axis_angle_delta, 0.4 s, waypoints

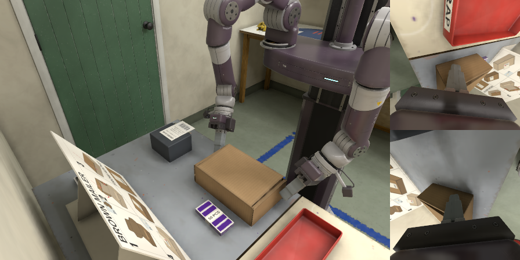R 428 -138 51, 54 36 -76, -82 1 -57, 0. L 432 135 51, 53 -37 -76, 82 0 57, 0. Base. Camera 960 357 643, -54 -62 -57, -74 67 -3

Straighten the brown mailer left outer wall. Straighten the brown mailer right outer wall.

right position: 0.6 0.3 2.6; rotation: 0.05 1.00 0.04 12.0; gripper: 0.0
left position: 0.6 -0.2 2.5; rotation: -0.03 1.00 -0.04 12.2
base: 0.0 0.0 0.0
